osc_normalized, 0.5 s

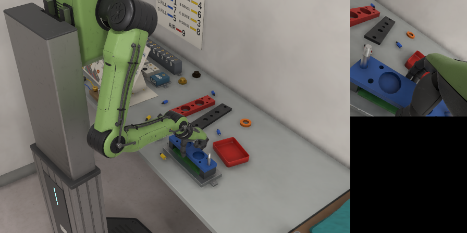R 306 -194 68, 1 5 -100, 99 -14 0, 63, tips 15 8 125, 24 85 125, 7 85 125, -10 43 56. Base. Camera -546 -959 1085, 56 57 -60, 72 -69 2

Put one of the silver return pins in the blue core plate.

[-0.001, -0.001, 0.089, 0.000, 0.000, 0.000, -0.39, 0.000, 0.015, 0.000, 0.000, -0.011, 0.000, 0.000, -0.011, 0.000, 0.000, -0.014, 0.045, 0.000, 0.000, 0.000]
